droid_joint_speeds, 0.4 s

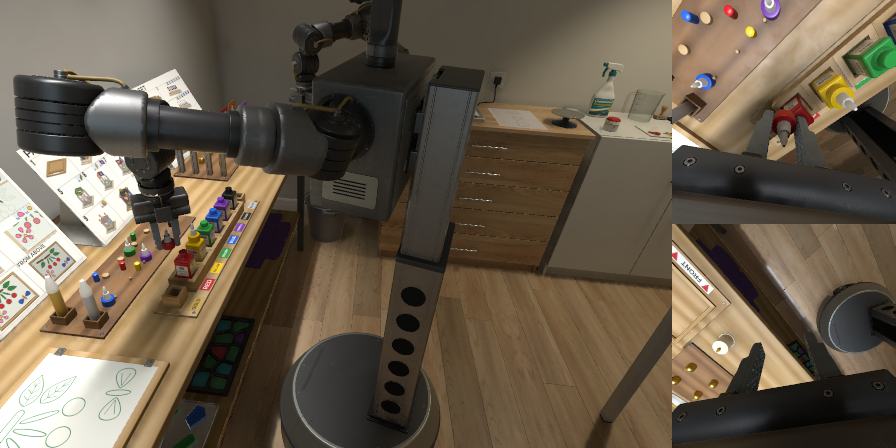R joints 128 63 -132 120 -76 10 -117, 416 -443 175, 0 0 -100, -98 18 0, 50. L joints 107 44 -117 126 -72 1 129, 427 297 121, 0 0 -100, -65 -76 -1, 27. Torso joints 730. Base. Camera -164 882 668, 26 -80 -54, -94 -34 5

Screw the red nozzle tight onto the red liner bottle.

[0.00, 0.00, 0.00, 0.00, 0.00, 0.00, 0.00, 0.54, -0.02, -0.03, -0.05, 0.22, 0.05, -0.14, 1.13, 0.86, 0.000, 0.000, 0.000, 0.000]
